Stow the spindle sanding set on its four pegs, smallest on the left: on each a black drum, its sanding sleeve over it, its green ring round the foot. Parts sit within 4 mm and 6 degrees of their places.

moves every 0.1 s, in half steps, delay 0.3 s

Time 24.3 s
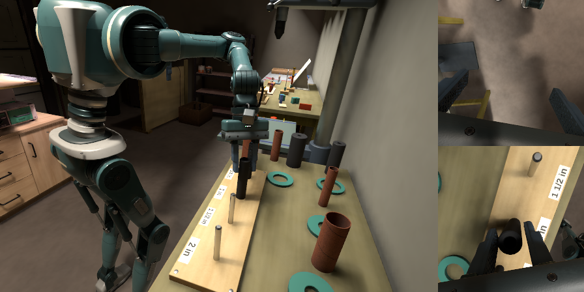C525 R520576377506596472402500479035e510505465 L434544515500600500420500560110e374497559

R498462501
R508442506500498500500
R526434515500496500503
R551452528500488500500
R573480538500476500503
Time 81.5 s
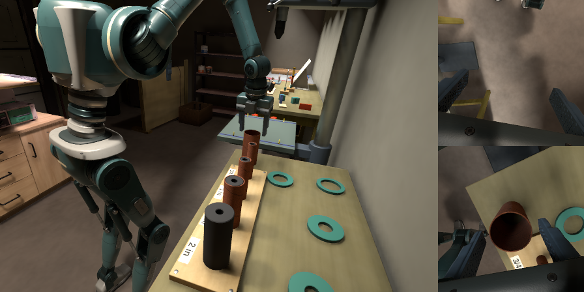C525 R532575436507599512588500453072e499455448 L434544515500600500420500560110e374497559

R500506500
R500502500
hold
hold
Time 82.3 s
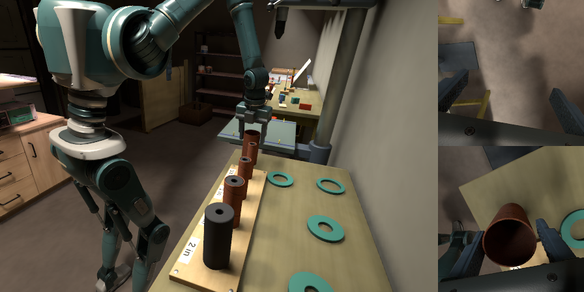C525 R533580436507599512588500453063e502457446 L434544515500600500420500560110e374497559

R500500500500500500497
hold
R500500500500500500497
hold
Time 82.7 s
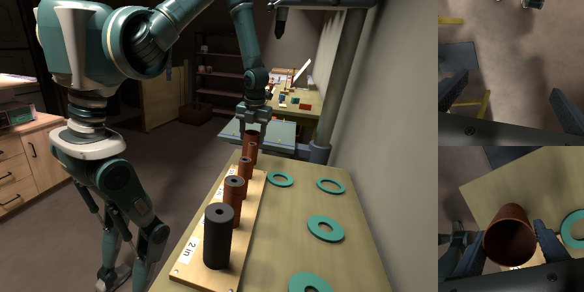C525 R533580436507599512588500453057e502457446 L434544515500600500420500560110e374497559

R500496500
R500474500
R498448501
R498420501
R499398498
R497390490
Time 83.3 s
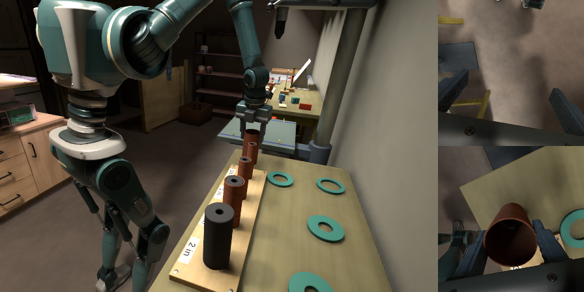C525 R533576436507599512588500453057e498454448 L435544515499600500420500560110e374497559

R493392479
R487406458500504500500
R484426440500510500500
R481450426501522502500
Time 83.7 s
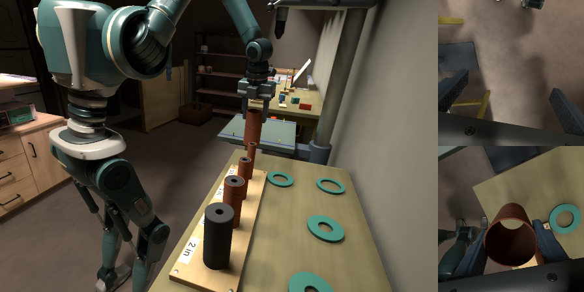C525 R532555435507599512588499453057e481445453 L434544515499600500420500560110e374497559

R481472418501532502500
R475490407500534500500
R472498396498532501500
R470500390498532501500
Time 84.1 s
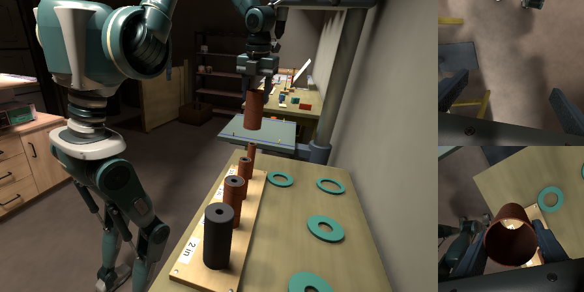C525 R529540421508599512582500443057e475440449 L434544515500600500420500560110e374497559

R472500389500532500500
R472502389500530500500
R472502389498530501500e547510456
R472502389498530501500e552516457
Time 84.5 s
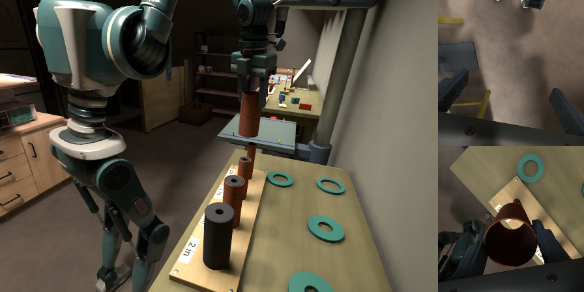C525 R523539399511599509566500425057e480438437 L434544515500600500420500560110e374497559

R473500391498530501500e552520450
R470500390498530501500e551524442
R470500390498532501500e555532441
R473502393500532500500e551536436
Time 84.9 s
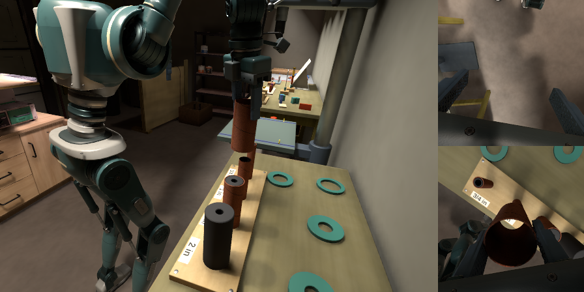C525 R517540378512599507549500413057e488439429 L434544515500600500420500560110e374497559

R474502397500532500500e548542437
R478502415498534501500e543544451
R481502433498532501500e532534461
R484504442498522501500e522528457
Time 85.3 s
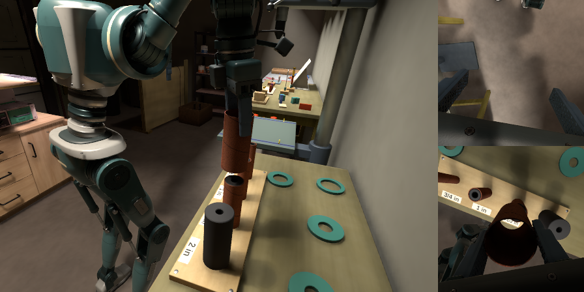C525 R510540351513599504524501403057e501448412 L434544515500600500420500560110e374497559

R484508442500512500500e524536455
R486516448e522538456
R489522459e518534463
R495516478e511520480
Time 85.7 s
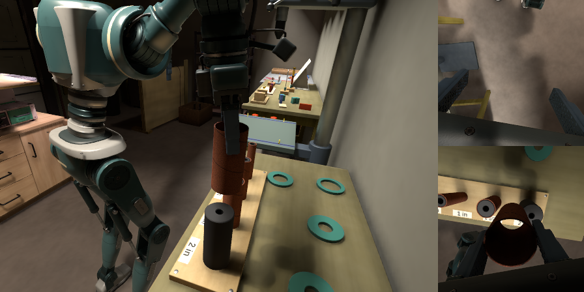C525 R506541336513599501505500400057e507456402 L434544515500600500420500559110e374497559

hold
hold
hold
hold
